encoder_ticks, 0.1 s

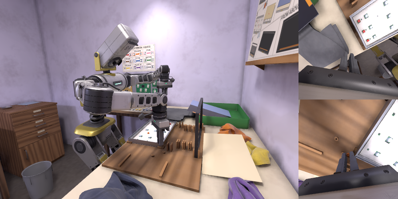R joints 88 46 -99 111 -95 81 31, 407 -173 62, 0 -1 -100, -57 82 -1, 10. L joints 86 67 -69 123 98 -105 6, 350 270 194, 0 1 -100, -78 -63 0, 7. Torso joints 354. Base. Camera 550 -805 401, -28 94 -20, 96 28 -4
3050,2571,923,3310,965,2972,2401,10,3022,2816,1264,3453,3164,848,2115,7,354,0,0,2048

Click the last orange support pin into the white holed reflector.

3063,2511,943,3351,986,3006,2588,0,3022,2816,1264,3453,3164,849,2115,9,354,0,0,2048
